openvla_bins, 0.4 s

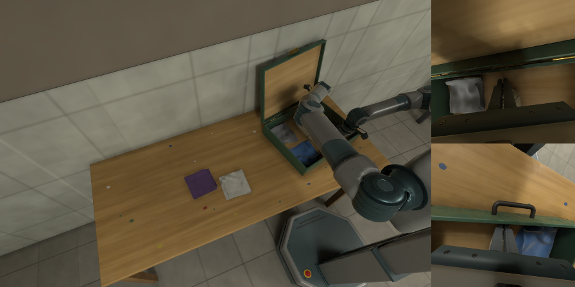R 648 31 1299, -15 62 77, -84 33 -44, 4. L 505 -156 1425, -23 51 83, 83 -34 45, 4. Base. Camera 1168, -4 -54 -84

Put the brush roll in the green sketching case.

122 133 128 133 137 122 10 122 133 127 135 136 122 10 128 128 128
